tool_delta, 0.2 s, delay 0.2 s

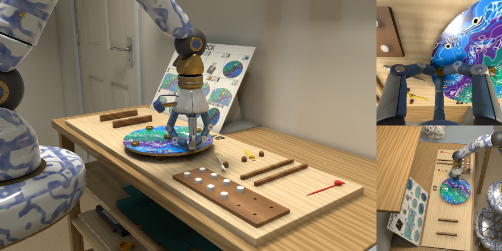R 4 307 875, 0 100 0, -11 0 99, 18, tips 0 -17 132, 15 8 133, -14 8 132. Base. Camera 355, 0 28 96, 100 1 0

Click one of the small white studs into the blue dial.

R478438486500500500503t500499500i501501500m499500500 B500500500
